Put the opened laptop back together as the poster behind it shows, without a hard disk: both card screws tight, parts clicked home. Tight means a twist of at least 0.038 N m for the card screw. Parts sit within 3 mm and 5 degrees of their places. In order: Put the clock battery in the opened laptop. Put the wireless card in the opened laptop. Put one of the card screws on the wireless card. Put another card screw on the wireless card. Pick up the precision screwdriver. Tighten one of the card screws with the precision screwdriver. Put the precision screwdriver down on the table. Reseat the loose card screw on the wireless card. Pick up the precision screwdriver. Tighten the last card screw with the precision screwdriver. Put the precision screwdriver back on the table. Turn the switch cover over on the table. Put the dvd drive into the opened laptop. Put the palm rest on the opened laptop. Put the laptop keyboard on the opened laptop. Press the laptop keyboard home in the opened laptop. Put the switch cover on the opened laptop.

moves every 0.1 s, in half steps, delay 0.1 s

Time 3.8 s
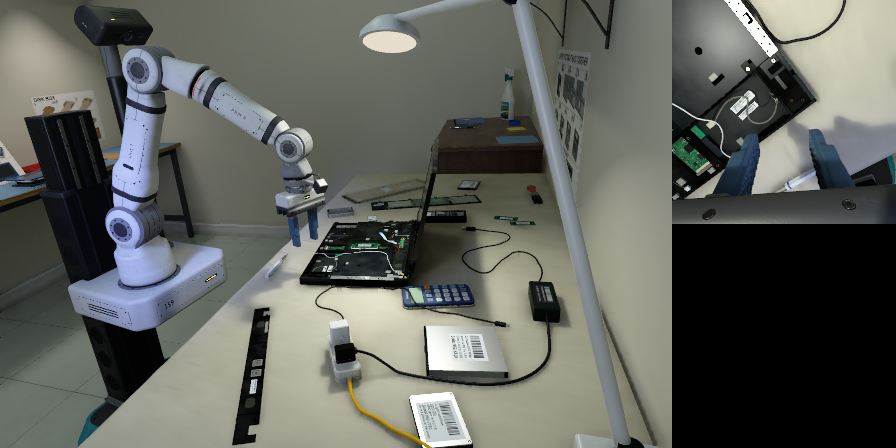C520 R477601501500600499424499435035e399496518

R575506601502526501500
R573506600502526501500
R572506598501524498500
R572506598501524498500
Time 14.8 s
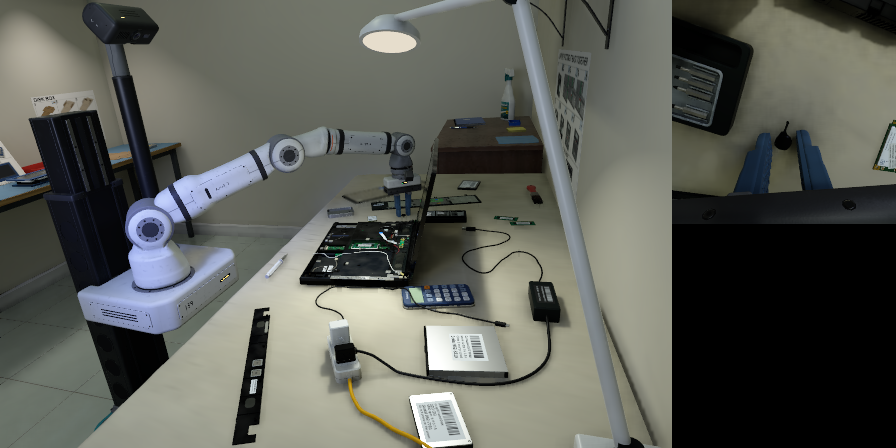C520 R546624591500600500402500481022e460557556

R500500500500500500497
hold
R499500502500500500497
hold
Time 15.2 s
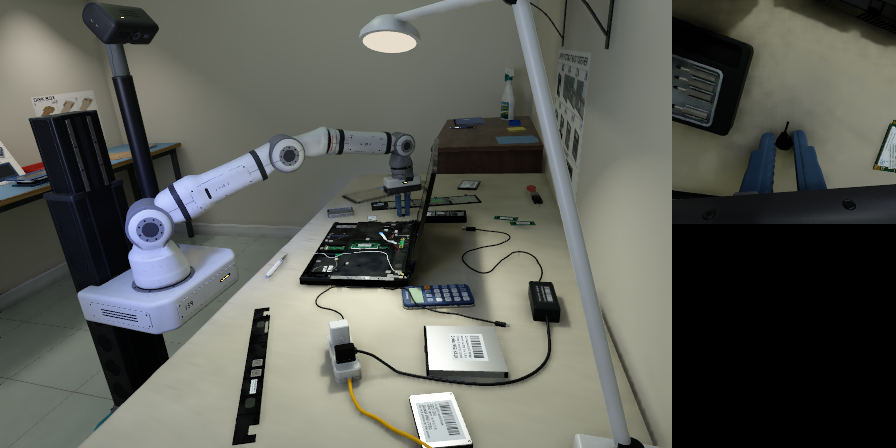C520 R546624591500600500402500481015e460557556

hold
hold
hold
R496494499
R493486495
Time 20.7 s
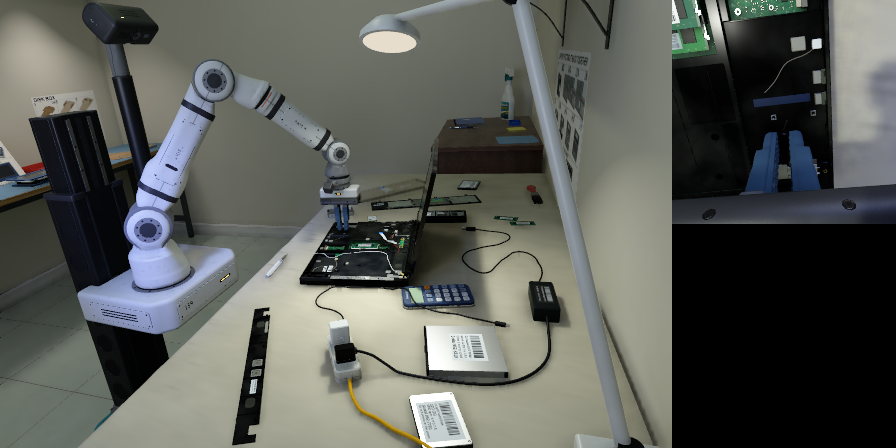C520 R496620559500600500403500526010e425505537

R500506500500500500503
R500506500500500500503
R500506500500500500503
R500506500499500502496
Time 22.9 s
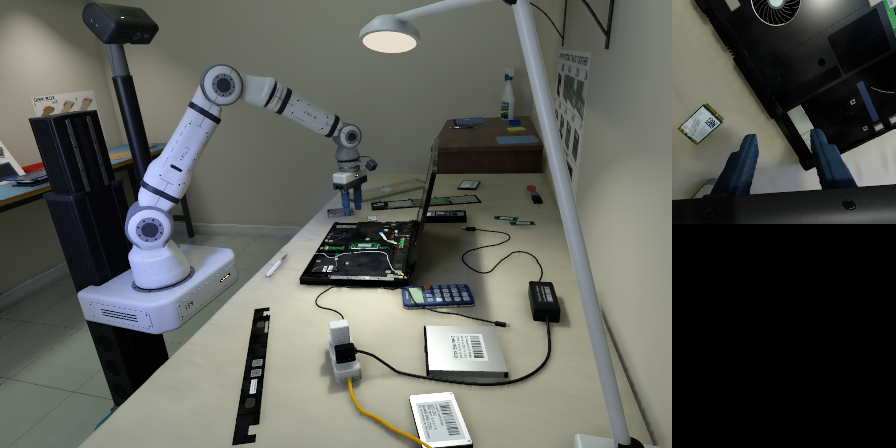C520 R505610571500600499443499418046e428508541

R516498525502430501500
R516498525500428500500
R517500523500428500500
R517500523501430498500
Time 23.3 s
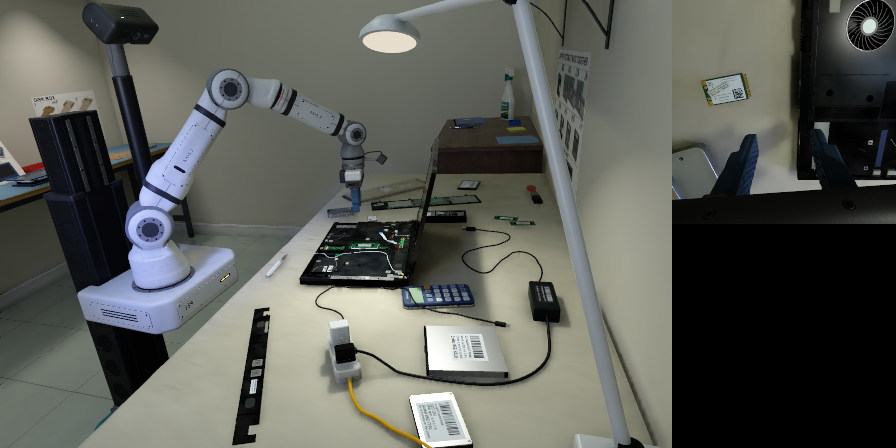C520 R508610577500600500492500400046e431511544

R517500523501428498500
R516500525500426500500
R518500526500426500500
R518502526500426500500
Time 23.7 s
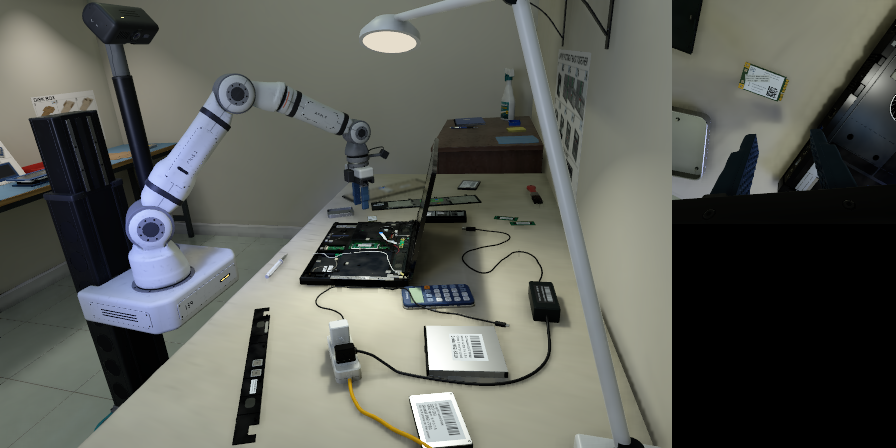C520 R512610582500600500545500411046e434514547

R516502525500426500500
R516502525500428500500
R518502526501428498500
R518504526501430498500
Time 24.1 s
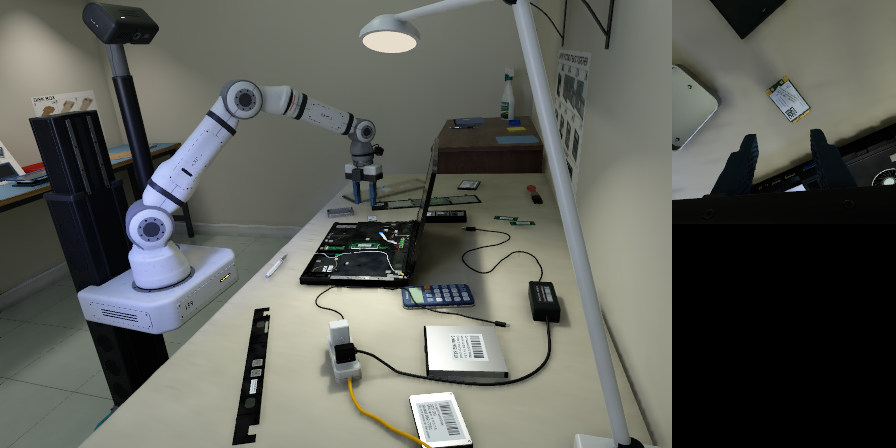C520 R516610587500600500585500447046e437518550

R516504525500436500500
R515504523500444500500
R513504518500462500500
R508504512500478500500
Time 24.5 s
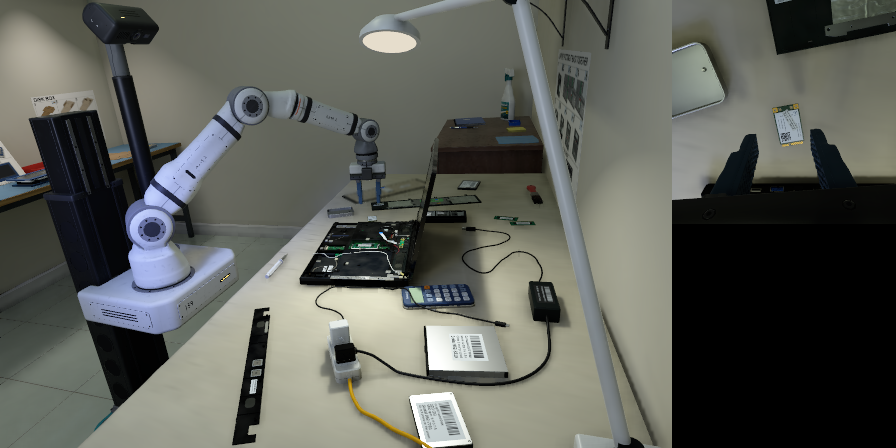C520 R519611593500600500600500491046e441524554

R504502506500490500500
hold
hold
R500506500
R500514500
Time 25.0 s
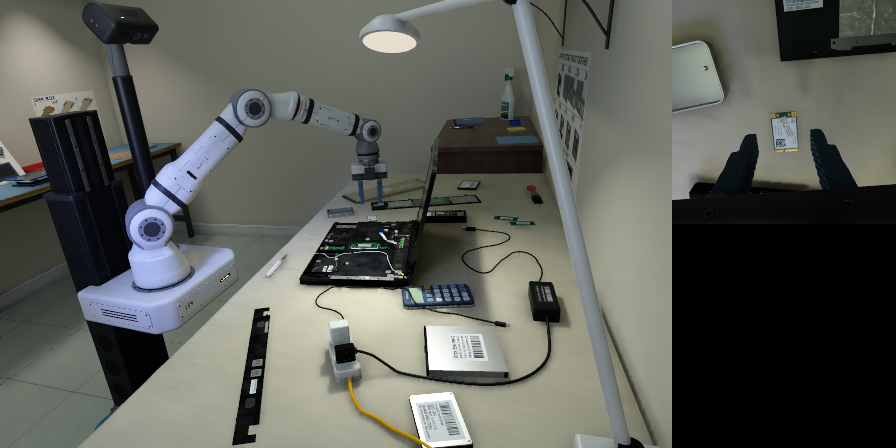C520 R520612594500600500600500495046e441525554

R500526500
R500536500500498500500
R500540500
R499538497
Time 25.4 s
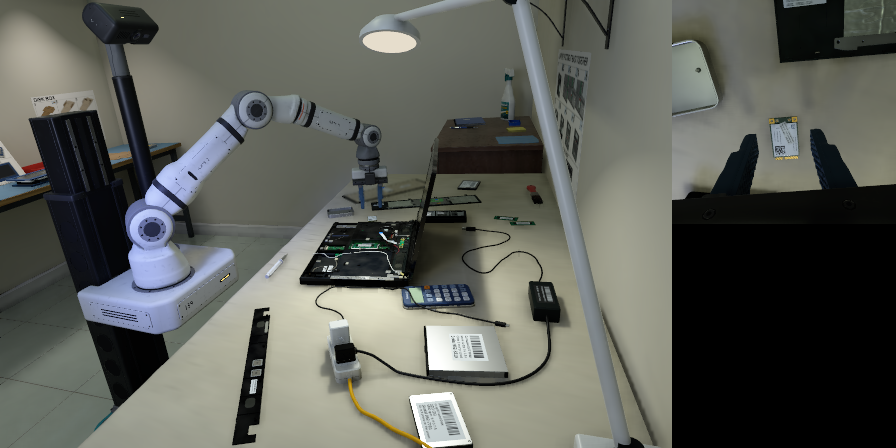C520 R520617594500600500600500496046e443526555

R498530499
R500522500
R500514500
R500508500
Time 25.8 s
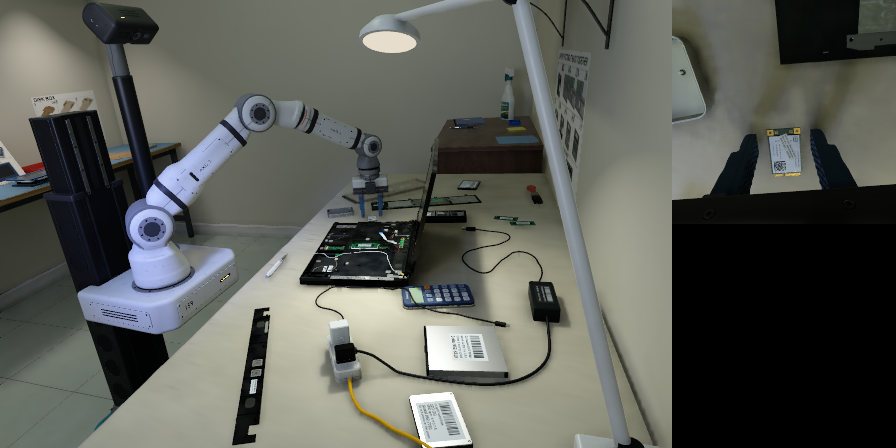C520 R520624594500600500600500496046e444528555

hold
hold
R500502500
R500500500500500500497
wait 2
R500500500500500500497
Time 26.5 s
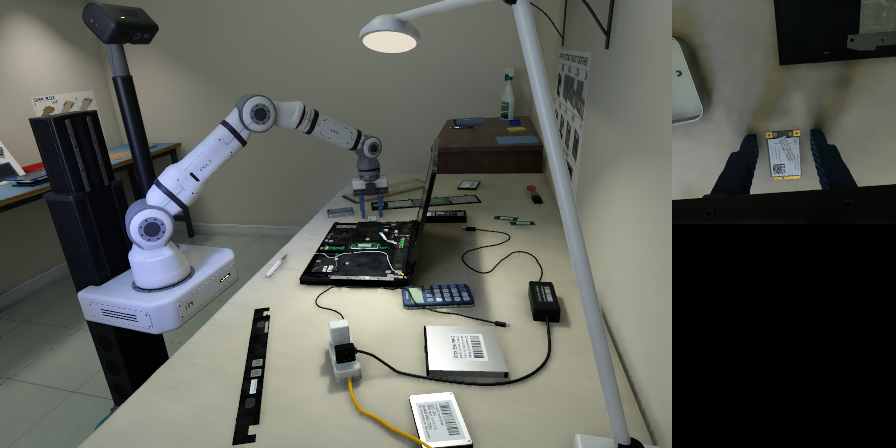C520 R520624594500600500600500496046e444528556

R500500500500500500497
hold
R500500500500500500497
hold
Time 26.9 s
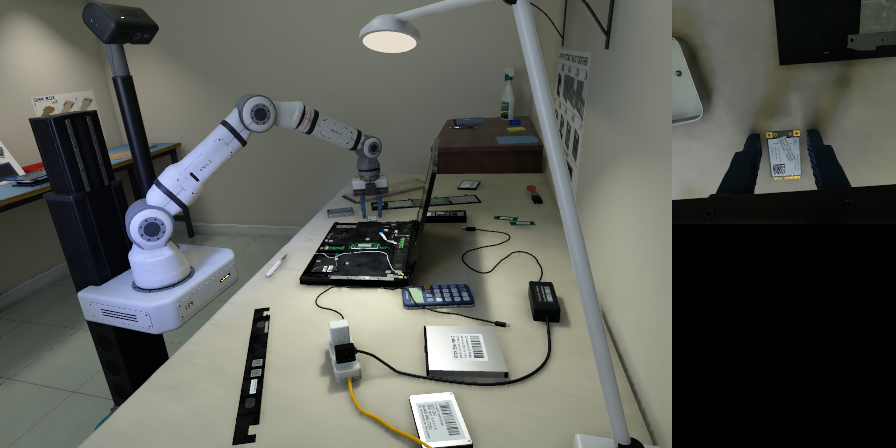C520 R520624594500600500600500496040e444528556

R500500500500500500497
hold
R500500500500500500497
hold
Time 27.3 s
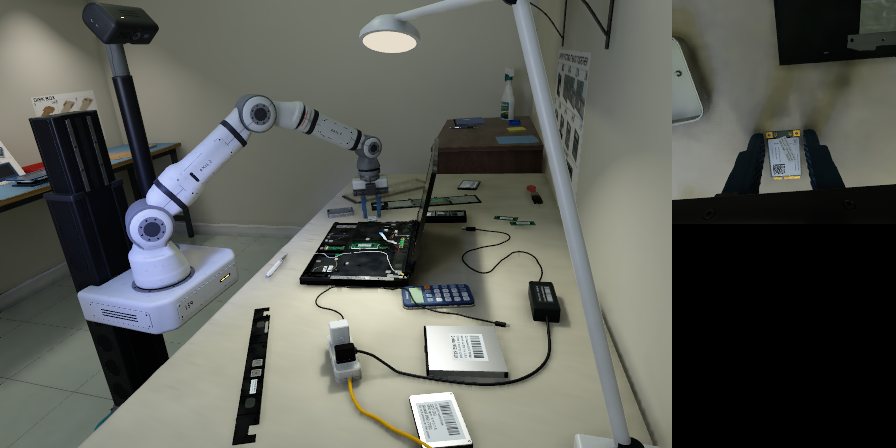C520 R520624594500600500600500496031e444528556

R500500500500500500497
hold
R500500500500500500497
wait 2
R497490492501504498500
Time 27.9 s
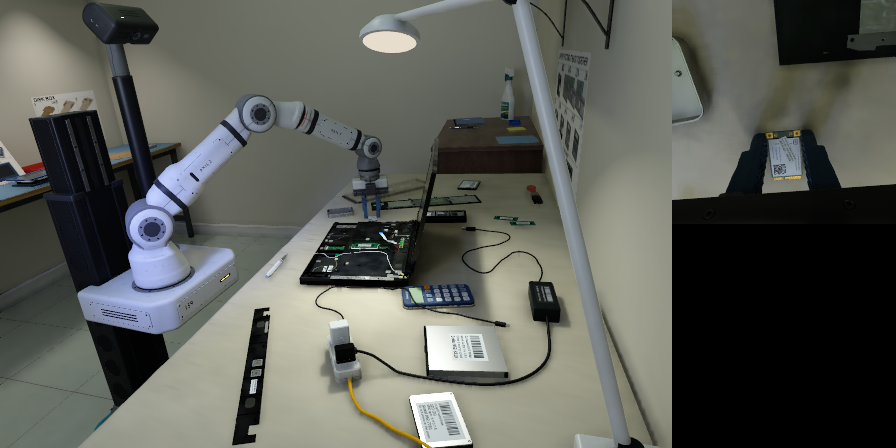C520 R520624594500600500600500496030e444528556

R492478482503512499500
R487464467504524495500
R482458452505536493500
R476458440507548492500
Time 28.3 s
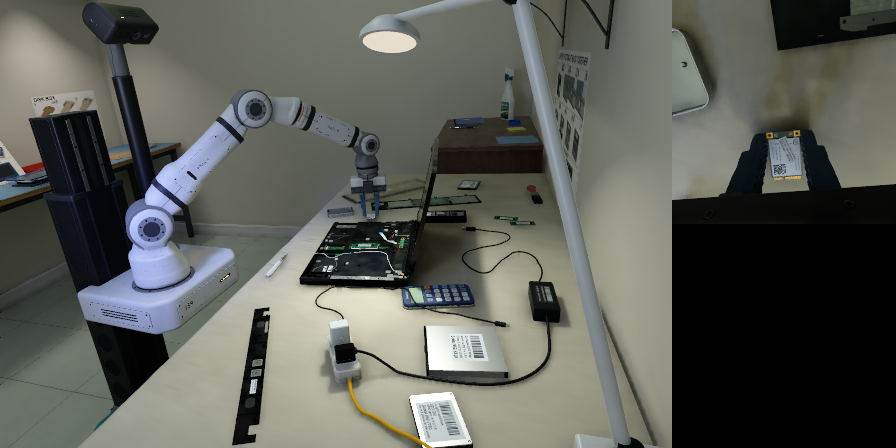C520 R518619589503600502599498483030e439520550

R473464430508556490500
R472472427508560490500
R472478427508560490500
R472484427508560490500
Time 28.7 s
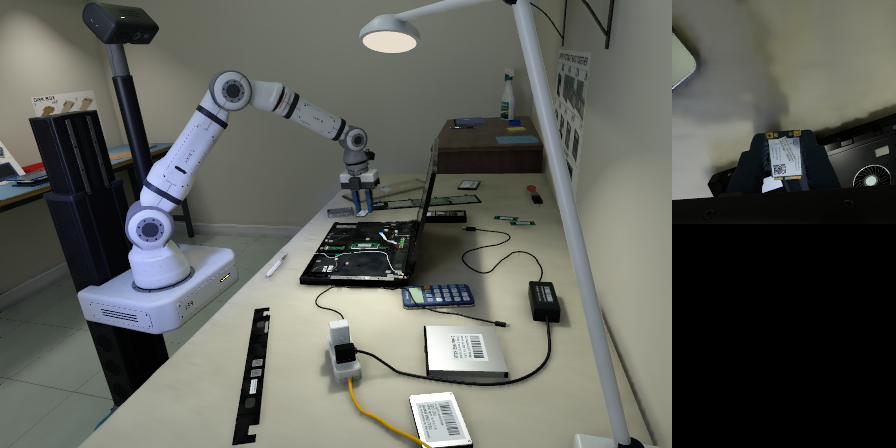C520 R513613576510599505586493449030e431510543

R473488426506560489500
R473492426508558490500
R473494426508558490500
R473496426508560490500
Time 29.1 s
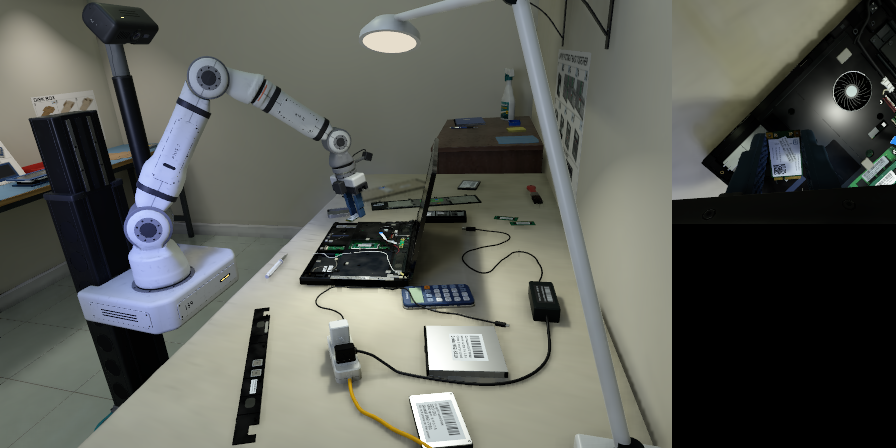C520 R507610560520598504555492417030e421502535

R473498426506560489500
R471500425508558490500
R471500425508558490500
R472502427505554491500
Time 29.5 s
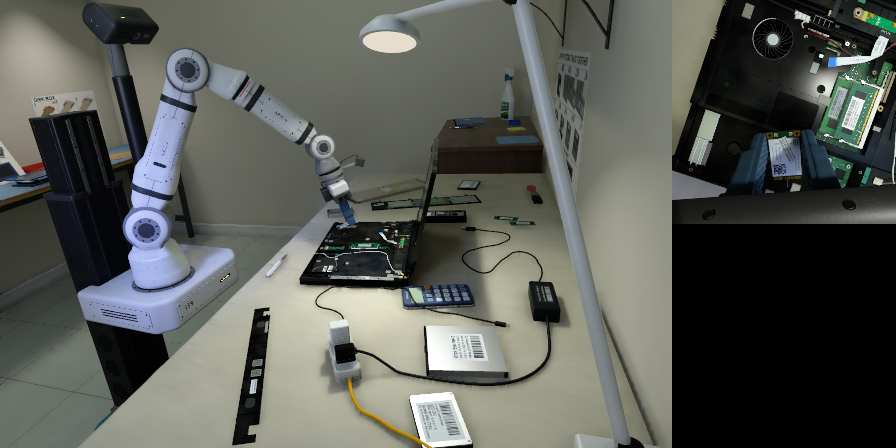C520 R501610544529596499514495401030e412497529

R474504433505546493500
R481504448504532495500
R487502467501518496500
R493502485501508498500
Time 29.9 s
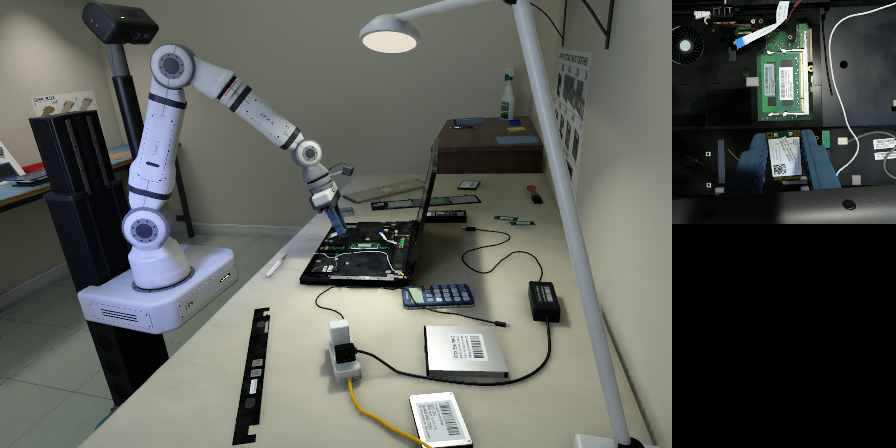C520 R495610530533594493481500402030e407494525

hold
hold
hold
R499506502
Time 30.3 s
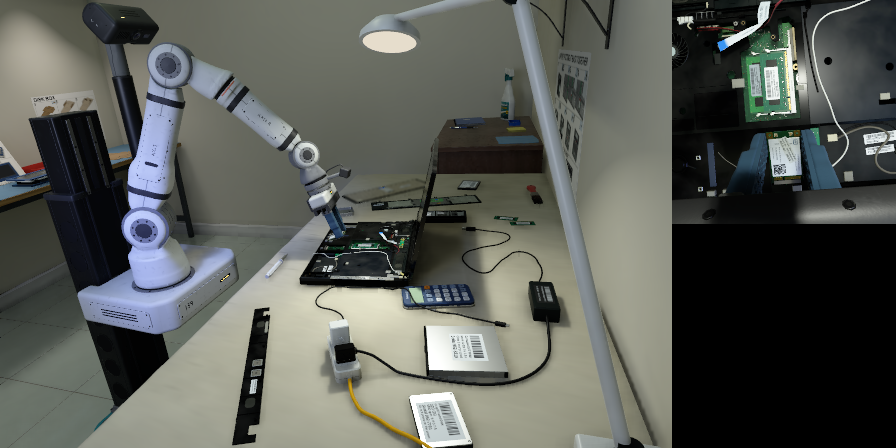C520 R495611528533594492477500403030e406494524

R497514501
R495524502
R493530502499502497500
R493528502500500500500
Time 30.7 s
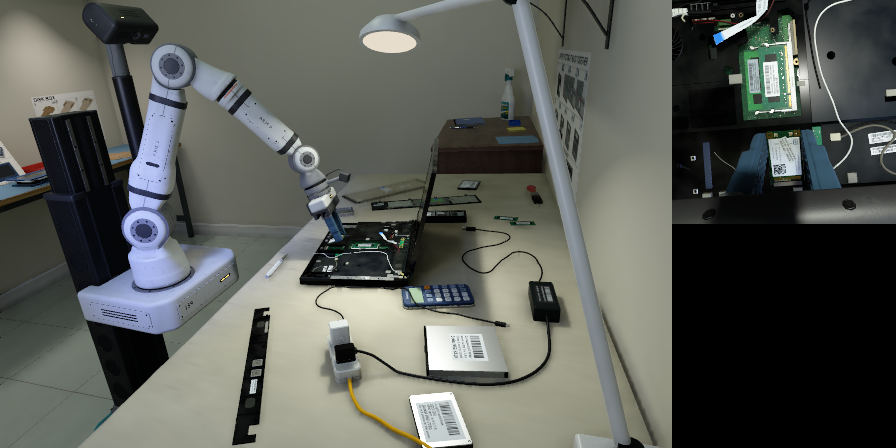C520 R494614528533594492477500403030e408495524

R495520502501500503500
R496512500502500507500
R495508502503500510500
R497504501503500510500
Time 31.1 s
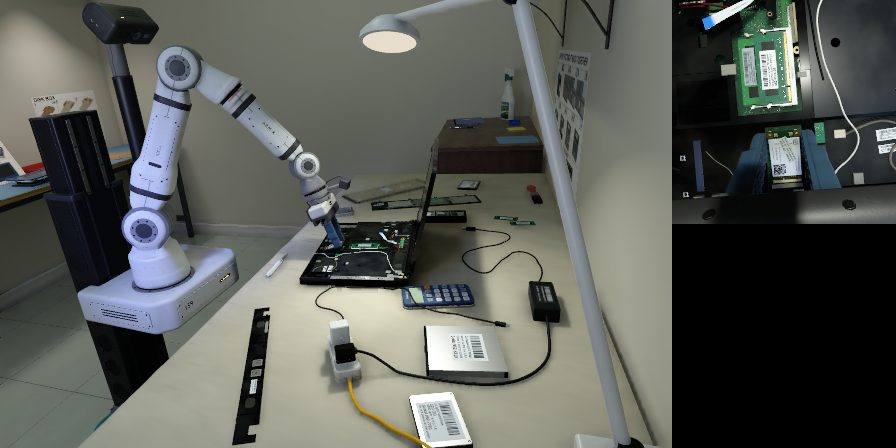C520 R493618529531595493477500403030e411496525

R500502500502500507500
hold
R500500500
hold
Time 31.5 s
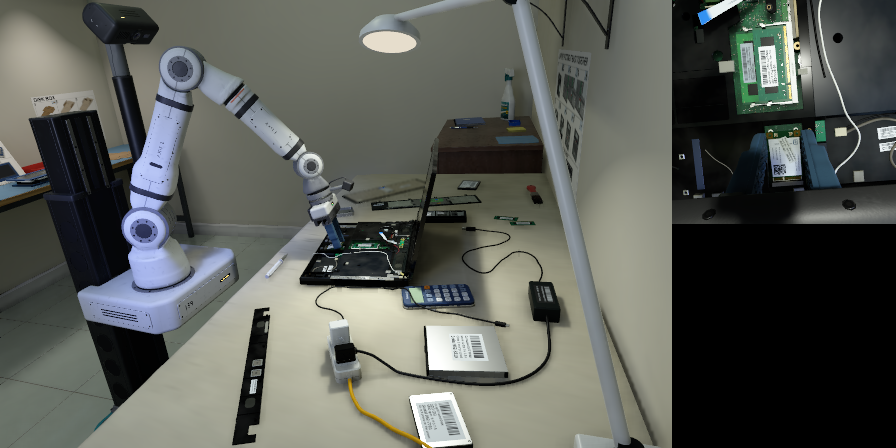C520 R493619529527596494477500403030e412496525

hold
R500500500500500500506
hold
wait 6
R500494500
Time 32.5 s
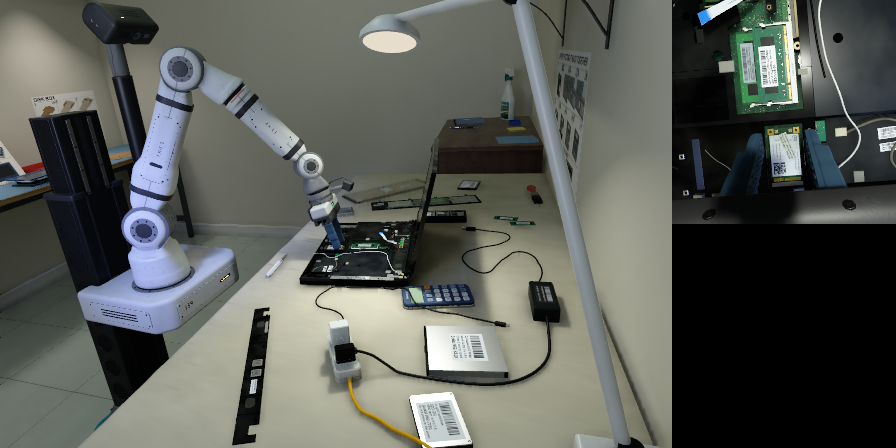C520 R493619529527596494477500403036e412496525

R500488500
R498484499502500507500
R496486500503500516500
R493492502506500524500
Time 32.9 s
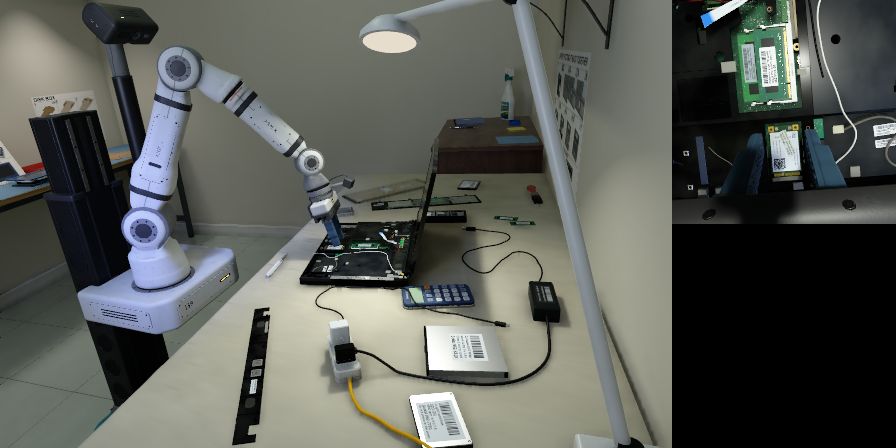C520 R492616529523597494477500403036e411496524

R490496503506500528500
R490498503506500528500
R492498503507500522500
R495500502503500514500
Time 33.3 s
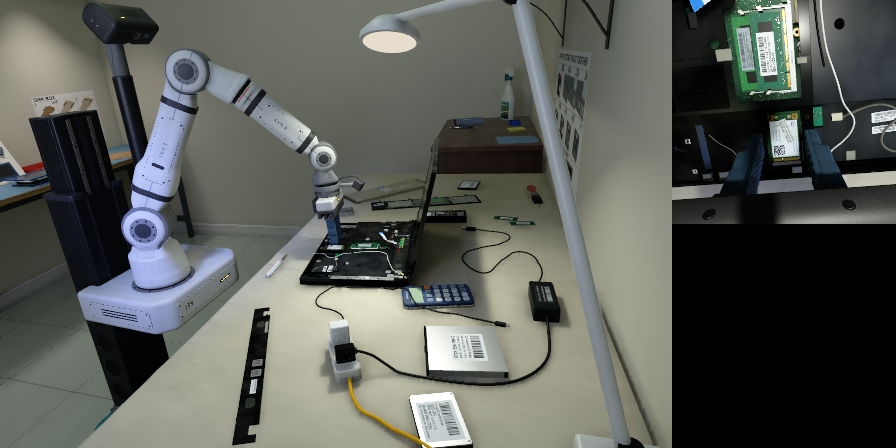C520 R491615529504600499477500403036e416498524

hold
hold
hold
hold
R498504499500500500493
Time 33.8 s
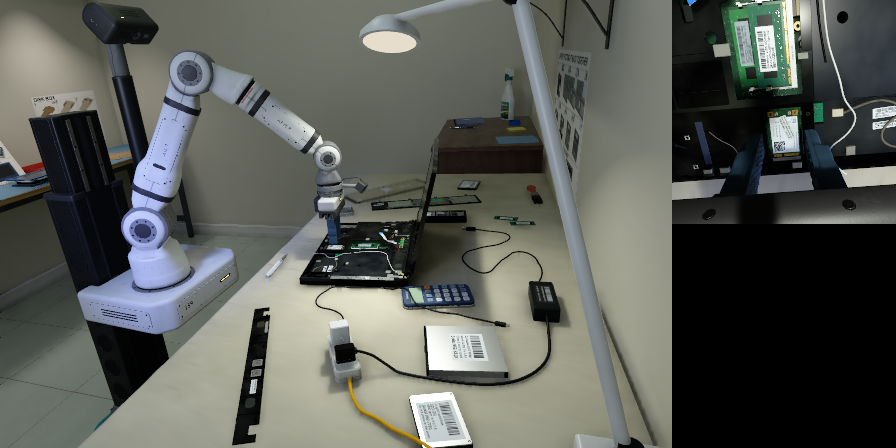C520 R490615530500600500477500403036e418499524

R498506499
R498508499
R497510501500500500493
R497512501
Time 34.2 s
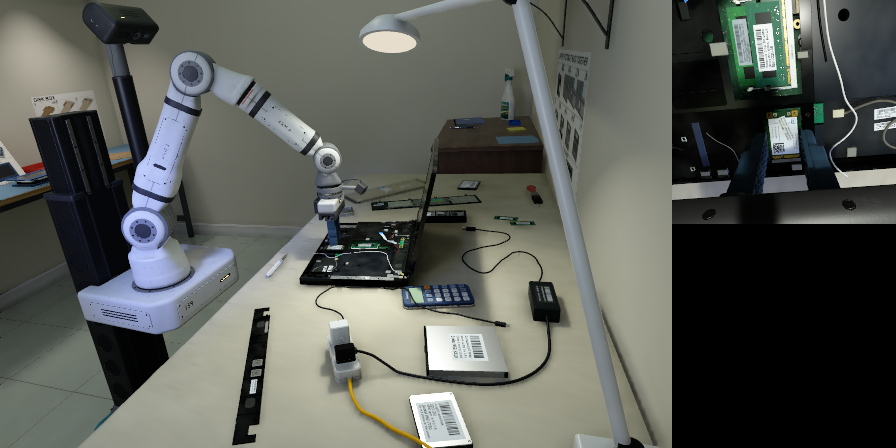C520 R490617530500600500477500403025e418499524

R497512501500500500493
R500514500
R500514500500500500493
R500512500
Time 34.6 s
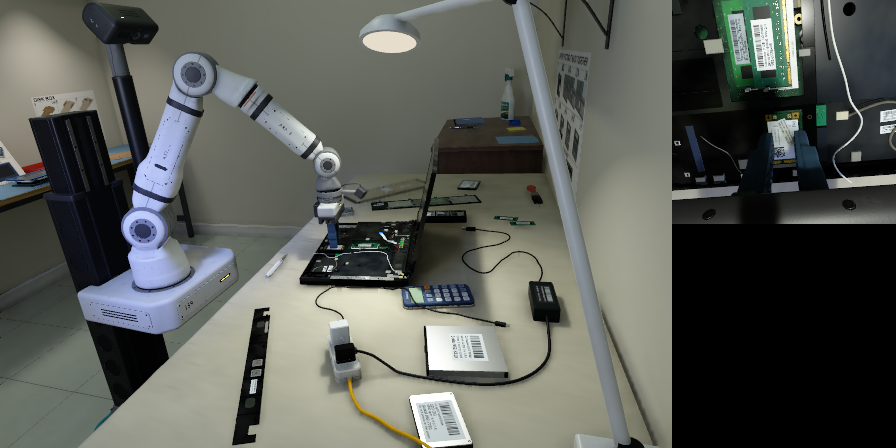C520 R489620530500600500477500403013e420500524

R498508499
hold
R500508500
hold
R500508500500500500503
R498508499500500500503
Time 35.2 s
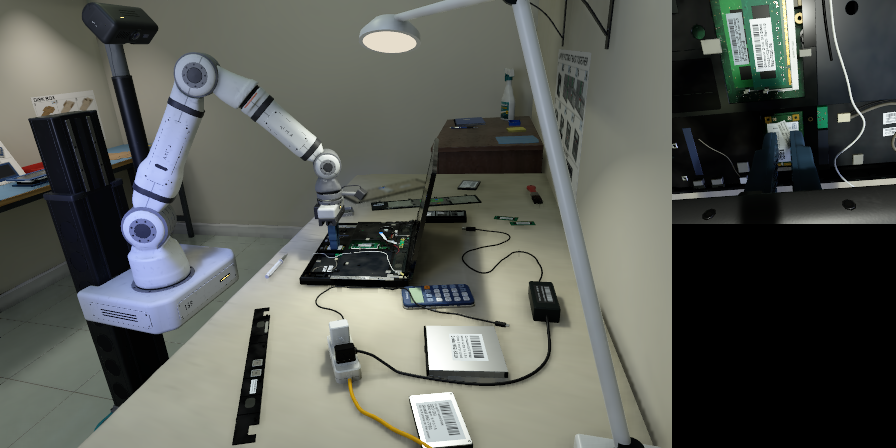C520 R489621530500600500477500403011e420500524

R498508499500500500503
R498508499500500500496
hold
hold
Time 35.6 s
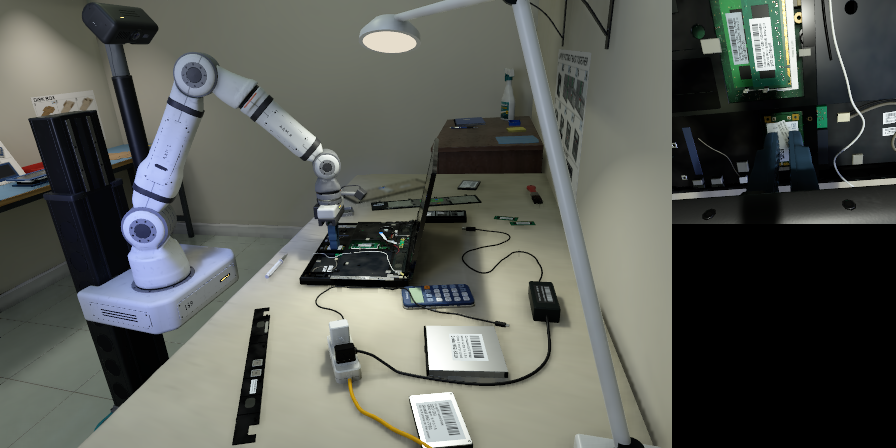C520 R489621530500600500477500403008e420500524

R499500502
R500492506499500502514
R503478525500498500500
R506466545501494498500
R509466572501490498500
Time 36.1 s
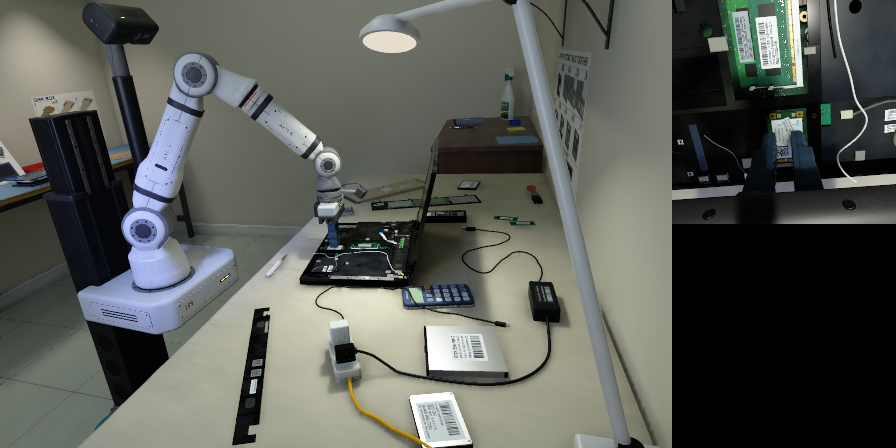C520 R490618533500600500478500403021e418499526

R510472592501488498500
R513480607500486496500
R514486616500486496500
R515492623501484496500
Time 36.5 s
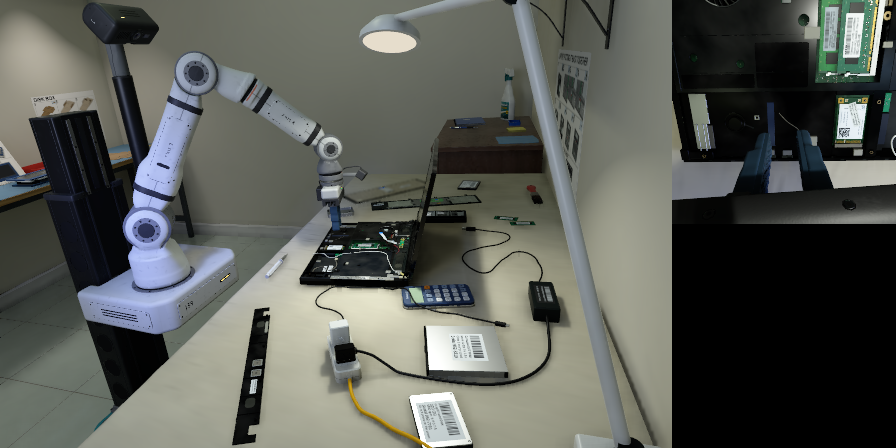C520 R492613550502600500486500401022e418500532

R517496626501482496500
R516500628501482496500
R516504628501484496500
R514506621501486496500
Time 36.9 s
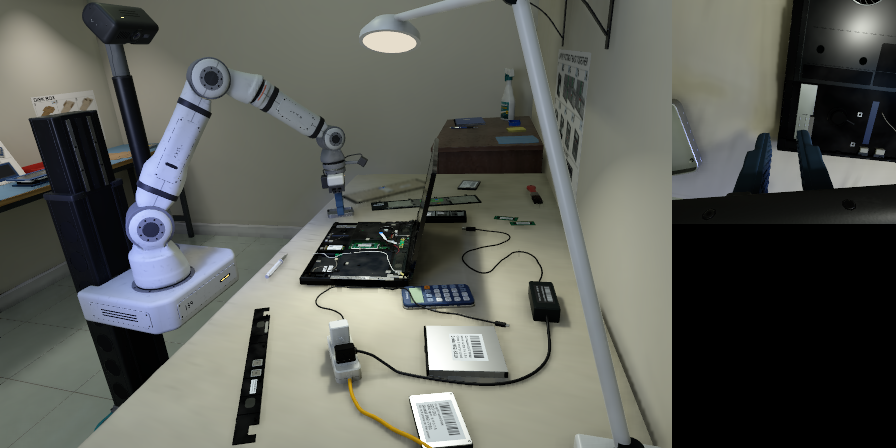C520 R495611577505600500498500400022e421504543

R513510614501486496500
R512514603501488496500
R512516588501490496500
R509512561501494498500
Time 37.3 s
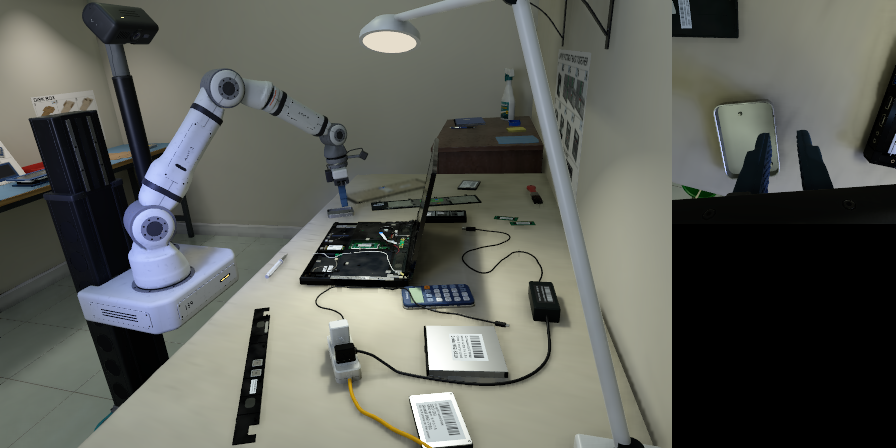C520 R499614604508600500509500400022e427513558

R506510536501496498500
R503506516
hold
hold
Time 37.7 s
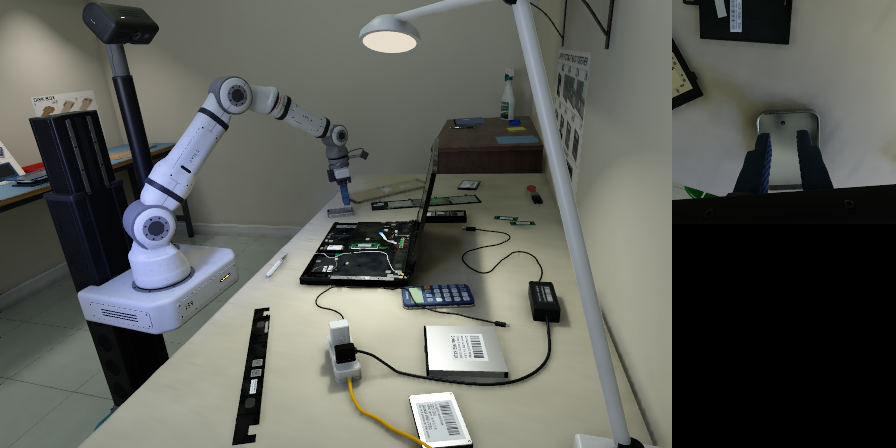C520 R500616611509600501511500401022e428516561

hold
R500502500500500500488
R500504500
R500510500
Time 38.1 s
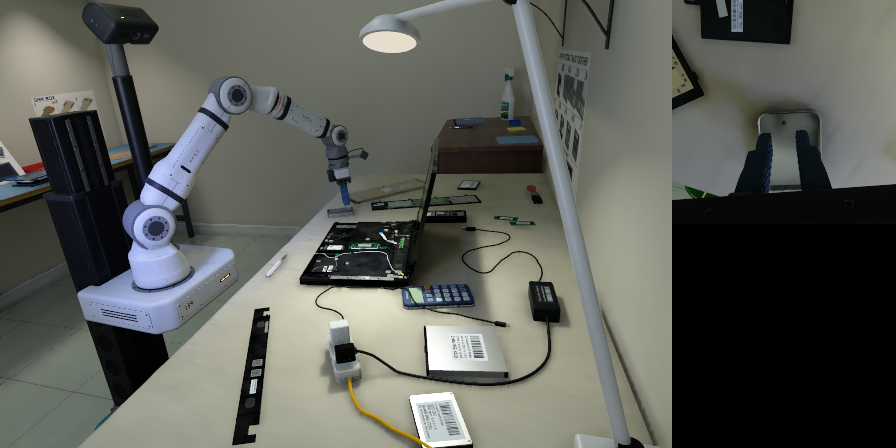C520 R500616611509600501511500401016e428516561

R498516499
R498520499
R499522502
R500522500
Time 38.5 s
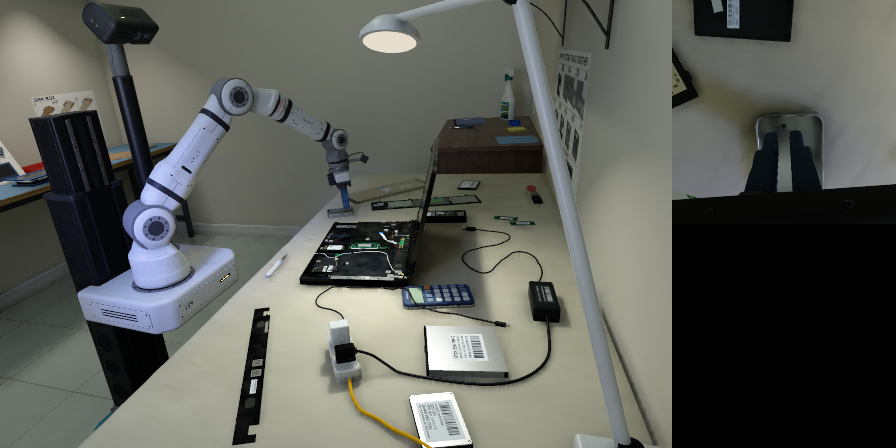C520 R500620611509600501511500401010e429517562

R500520500
R500514500
R498510499
hold
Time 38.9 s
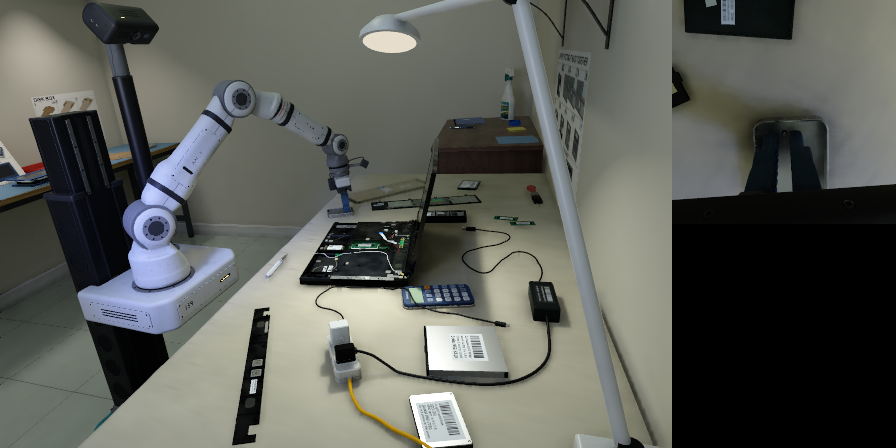C520 R500623611509600501511500401010e430518563

hold
hold
R500502500
R500500500500500500497
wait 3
R500500500500500500497
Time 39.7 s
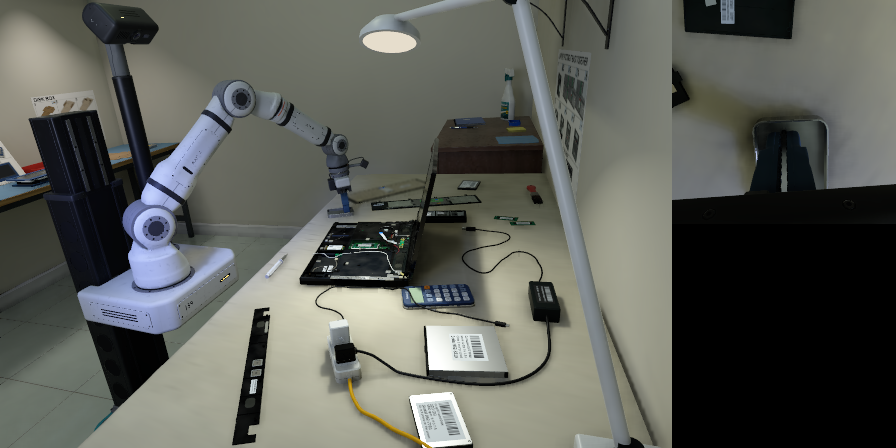C520 R500623611509600501511500401004e430518562

hold
hold
hold
R500496500
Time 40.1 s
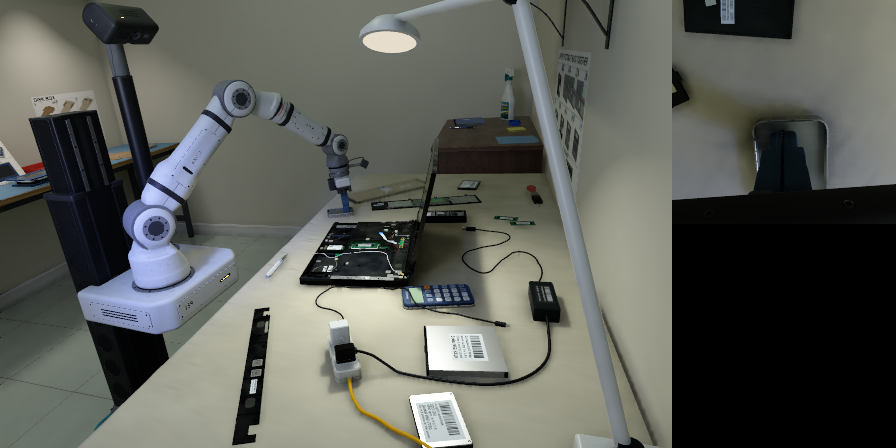C520 R500623611509600501511500401001e430518562

R498488499499500502500
R494476493502502507500
R486468486504506512500
R474468473505514526500
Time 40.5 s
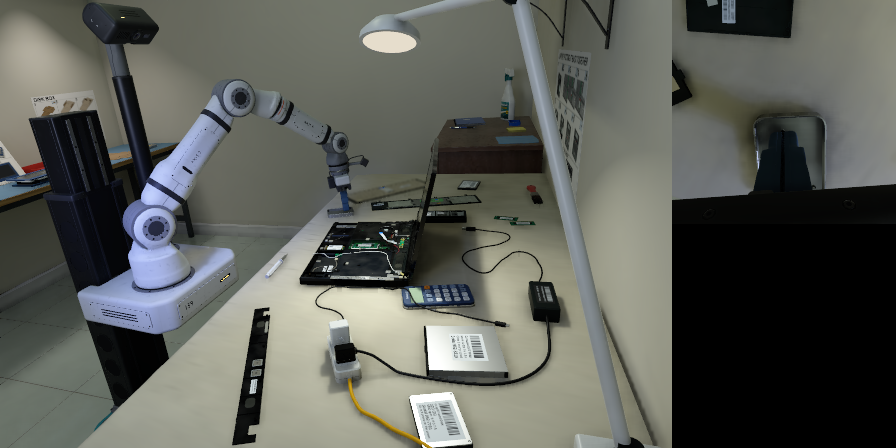C520 R499621610507600501511500401001e430517562

R462470464507520539500
R454476457511524549500
R450482456513526556500
R449490453512528558500
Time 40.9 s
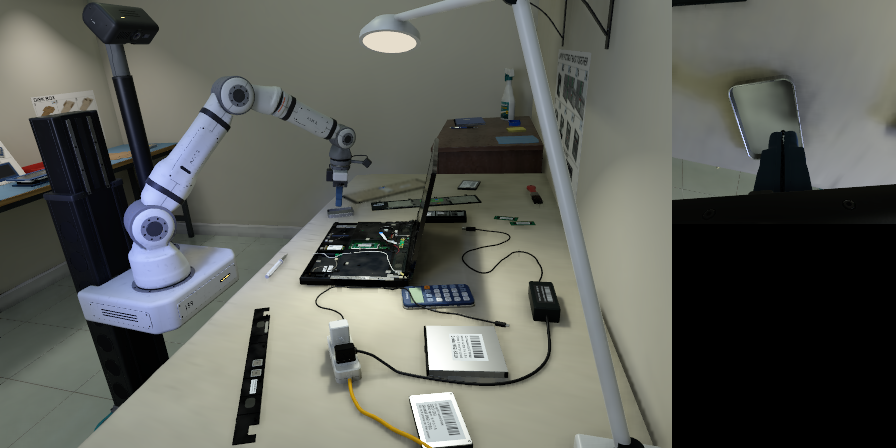C520 R492615604482598508496507400001e431516556

R449494453512528558500
R449496453512528558500
R451500454510528557500
R454510453511528556500
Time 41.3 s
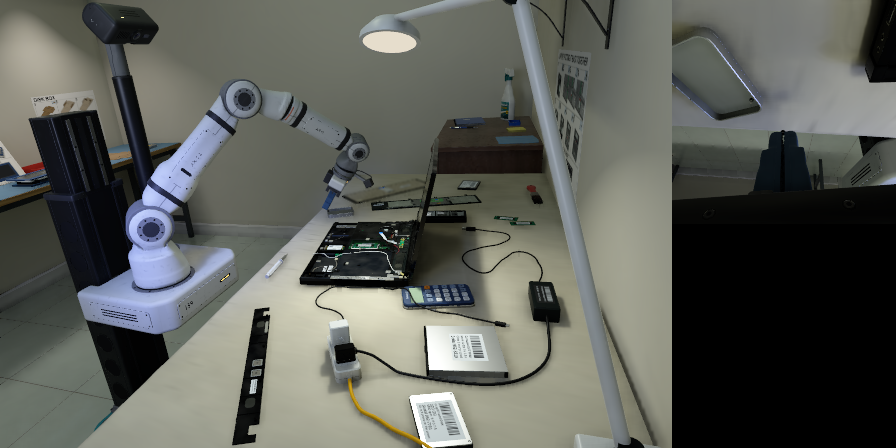C520 R481613594447582524472510404001e438518548

R457514454512526554500
R464520461511522545500
R471528470506516534500
R480528480503508520500
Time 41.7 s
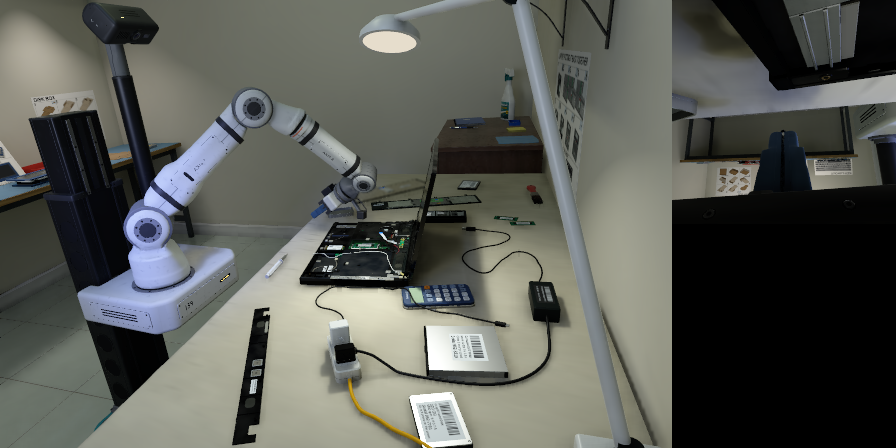C520 R472616584427555542452503412001e446524540

R491526490
R497518497501500503500
R498510499
hold
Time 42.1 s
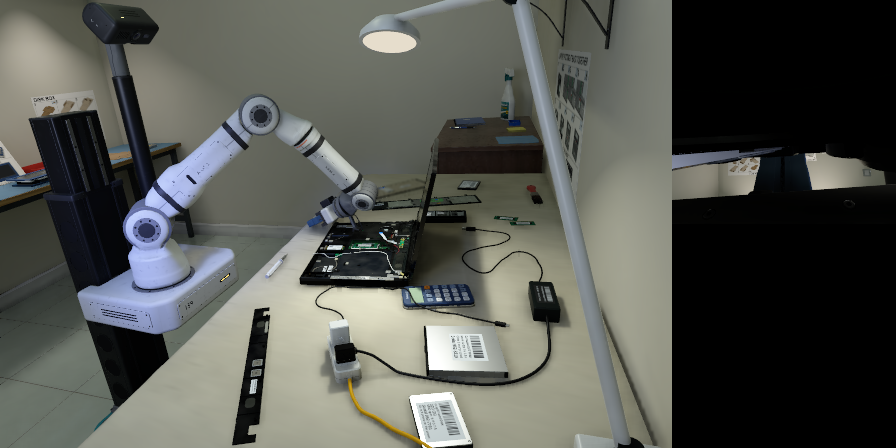C520 R469621582424547545449500414001e450528539

R500504500500500500500
hold
hold
R500502500501500503514
